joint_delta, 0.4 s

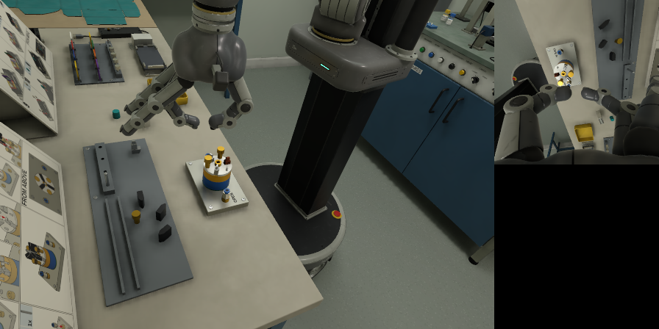R joints -27 29 -9 96 -12 65 23, 593 201 1015, 1 0 -100, 91 -41 1, 15, tips 0 -21 158, 30 125 157, 0 18 160, -30 123 158. Torso joints 774. Base. Camera 841 601 1357, -51 -55 -66, -81 56 16

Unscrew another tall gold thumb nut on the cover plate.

R423474418579556453868501t500500500i500500500m500500500r500502498 B500500500
